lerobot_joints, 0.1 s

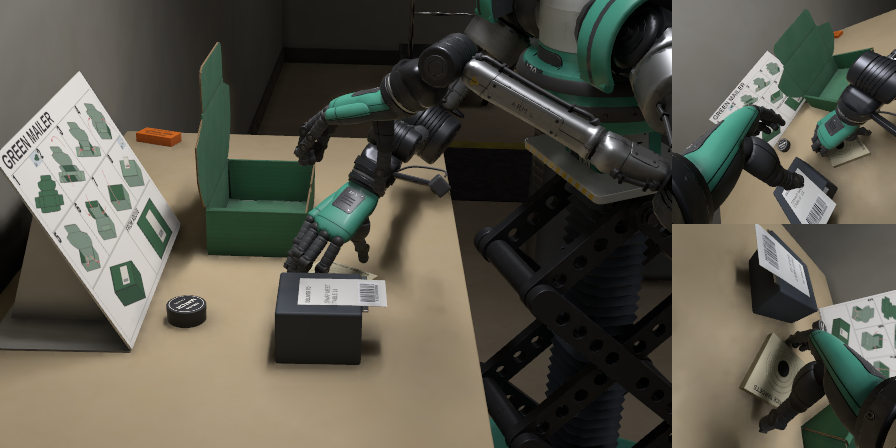R joints 41 5 -60 98 7 -80 20, 464 110 800, 14 -17 -98, 77 64 0, 96, tips 15 -25 115, 21 110 122, 4 112 122, -12 112 118, -28 107 101. L joints 33 67 -14 124 84 -63 -5, 471 201 1001, 15 -15 -98, -69 69 -21, 85, tips 15 3 124, 21 -97 126, 4 -97 125, -13 -97 122, -28 -98 106. Torso joints 231. Base. Camera 773 1417 1446, -21 -90 -39, -97 22 2
{"right_j1.pos": 40.9, "right_j2.pos": 4.6, "right_j3.pos": -59.5, "right_j4.pos": 97.7, "right_j5.pos": 6.8, "right_j6.pos": -79.5, "right_j7.pos": 19.9, "right_grip.pos": 100, "right_thumb_x.pos": 15.3, "right_thumb_y.pos": -25.0, "right_thumb_z.pos": 115.4, "right_index_x.pos": 20.9, "right_index_y.pos": 109.7, "right_index_z.pos": 122.2, "right_middle_x.pos": 3.8, "right_middle_y.pos": 112.3, "right_middle_z.pos": 122.0, "right_ring_x.pos": -12.1, "right_ring_y.pos": 112.4, "right_ring_z.pos": 118.3, "right_little_x.pos": -28.2, "right_little_y.pos": 106.9, "right_little_z.pos": 100.6, "left_j1.pos": 33.0, "left_j2.pos": 67.2, "left_j3.pos": -13.8, "left_j4.pos": 124.4, "left_j5.pos": 83.6, "left_j6.pos": -62.9, "left_j7.pos": -5.4, "left_grip.pos": 89, "left_thumb_x.pos": 14.7, "left_thumb_y.pos": 3.5, "left_thumb_z.pos": 124.0, "left_index_x.pos": 21.2, "left_index_y.pos": -97.0, "left_index_z.pos": 125.6, "left_middle_x.pos": 3.9, "left_middle_y.pos": -96.9, "left_middle_z.pos": 125.2, "left_ring_x.pos": -12.9, "left_ring_y.pos": -97.4, "left_ring_z.pos": 121.7, "left_little_x.pos": -28.0, "left_little_y.pos": -98.1, "left_little_z.pos": 105.7, "t1.pos": 231.1, "forward.pos": 0.0, "left.pos": 0.0, "turn_left.pos": 0.0}

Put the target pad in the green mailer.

{"right_j1.pos": 40.6, "right_j2.pos": 4.7, "right_j3.pos": -59.7, "right_j4.pos": 97.3, "right_j5.pos": 6.5, "right_j6.pos": -78.8, "right_j7.pos": 20.0, "right_grip.pos": 99, "right_thumb_x.pos": 15.3, "right_thumb_y.pos": -21.0, "right_thumb_z.pos": 118.4, "right_index_x.pos": 20.9, "right_index_y.pos": 103.7, "right_index_z.pos": 125.2, "right_middle_x.pos": 3.8, "right_middle_y.pos": 107.3, "right_middle_z.pos": 125.0, "right_ring_x.pos": -12.1, "right_ring_y.pos": 109.0, "right_ring_z.pos": 120.6, "right_little_x.pos": -28.2, "right_little_y.pos": 101.9, "right_little_z.pos": 103.6, "left_j1.pos": 33.0, "left_j2.pos": 67.2, "left_j3.pos": -13.8, "left_j4.pos": 124.4, "left_j5.pos": 83.6, "left_j6.pos": -62.8, "left_j7.pos": -5.4, "left_grip.pos": 89, "left_thumb_x.pos": 15.1, "left_thumb_y.pos": 2.6, "left_thumb_z.pos": 123.9, "left_index_x.pos": 21.2, "left_index_y.pos": -96.9, "left_index_z.pos": 125.6, "left_middle_x.pos": 3.9, "left_middle_y.pos": -96.7, "left_middle_z.pos": 125.2, "left_ring_x.pos": -12.9, "left_ring_y.pos": -98.1, "left_ring_z.pos": 121.7, "left_little_x.pos": -27.6, "left_little_y.pos": -98.8, "left_little_z.pos": 105.1, "t1.pos": 231.1, "forward.pos": 0.0, "left.pos": 0.0, "turn_left.pos": 0.0}
